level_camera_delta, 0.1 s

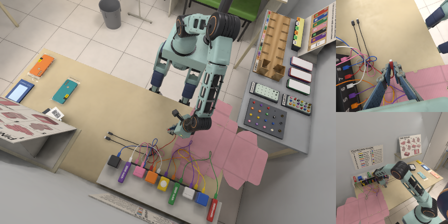R 117 977 294, -31 94 15, 45 0 89, 11. Base. Camera 1105, 9 92 38, 100 -10 0

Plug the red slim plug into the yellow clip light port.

R505487474500463500489 B500500500
